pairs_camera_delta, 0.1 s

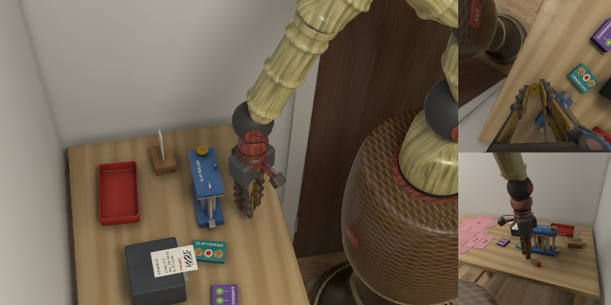R 48 112 1572, 1 63 78, -74 53 -42, 23. Camera 1359, 0 -62 -78

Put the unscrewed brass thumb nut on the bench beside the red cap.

position x=+6 y=+13 z=+17 rotation rx=+0.0 ry=+9.6 rz=+12.8 grip=-7
